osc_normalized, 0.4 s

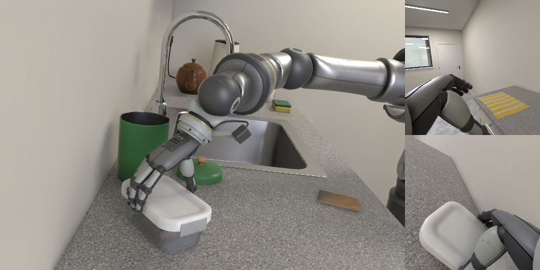R 577 -755 968, 2 1 -100, 61 -79 1, 81, tips 11 -11 102, 17 95 100, 3 95 102, -10 95 100, -24 90 84. L 475 -61 1219, 25 -70 -67, -92 4 -39, 81, tips 13 10 103, 18 -89 104, 3 -90 105, -11 -90 102, -24 -88 86. Camera 1208 -729 1290, -95 3 -30, 0 99 12

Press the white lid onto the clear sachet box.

[0.003, -0.001, -0.056, 0.000, 0.000, 0.000, -0.96, 0.000, 0.000, 0.000, 0.000, 0.000, 0.000, 0.000, 0.000, 0.000, 0.000, 0.000, 0.000, 0.000, 0.000, 0.000, 0.000, 0.000, 0.000, 0.000, 0.000, 0.000, -1.00, 0.000, 0.000, 0.000, 0.000, 0.000, 0.000, 0.000, 0.000, 0.000, 0.000, 0.000, 0.000, 0.000, 0.000, 0.000]
